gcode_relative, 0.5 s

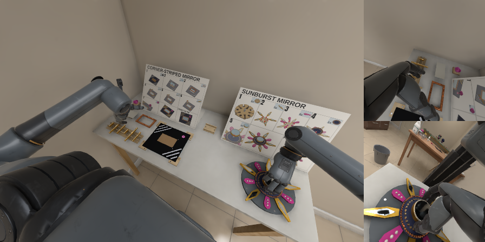R 462 -187 47, 0 1 -100, -100 9 0, 57, tips 17 10 123, 27 82 124, 6 84 125, -13 40 67. L 374 510 164, 70 7 -71, 53 -72 45, 96, tips 17 13 122, 29 -106 123, 6 -107 125, -18 -107 121. Base. Camera 117 43 613, 57 36 -74, 54 -84 0

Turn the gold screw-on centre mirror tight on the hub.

T1 G91 G1 X0.0 Y0.3 Z-1.5 A0.0 B0.0 C-15.2 S38.9
T1 M100 (thumb) -0.2 3.2 0.1
T1 M100 (index) 0.6 -0.5 -0.2
T1 M100 (middle) 0.0 -3.6 -0.8
T1 M100 (ring) 0.0 0.0 -1.1
